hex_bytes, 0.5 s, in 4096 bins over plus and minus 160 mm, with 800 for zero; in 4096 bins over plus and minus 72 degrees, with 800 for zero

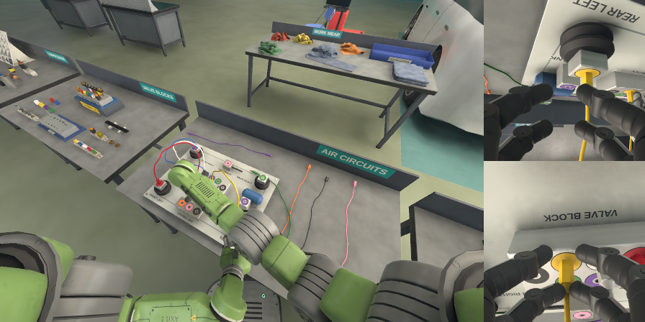R -147 714 420, 19 92 34, -85 -2 53, 19, tips 19 -17 147, 18 18 147, -18 12 146, -18 -7 143. L -5 665 184, 12 60 79, -99 -1 16, 19, tips 18 18 147, 18 -18 147, -18 -18 146, -18 18 146. Base. Camera 804, 0 78 63, 100 0 0

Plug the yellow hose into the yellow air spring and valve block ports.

8127F0829800800800D9D80080080080080080080080080080085180A8038007F78007FC800D95800800800800800800800800800800800800800800800
